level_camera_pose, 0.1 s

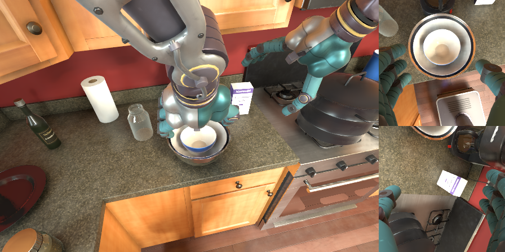R 265 321 556, -31 83 47, -45 -56 69, 185, tips 0 -108 232, 37 105 235, 0 106 235, -37 105 235. L 6 375 431, 2 83 55, 100 -1 -2, 155, tips 0 91 232, 37 -88 235, 0 -92 235, -37 -88 235. Camera 644, -4 67 74, 100 5 0
R566580389469583547455444569185t500500500i500500500m500500500r500500500 L502594358502583555600499498155t500500500i500500500m500500500r500500500

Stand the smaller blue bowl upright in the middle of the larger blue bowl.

R566580389469583547455443569185m500499500 L501590355502582557600499498177t500513500i500487500m500488500r500486500
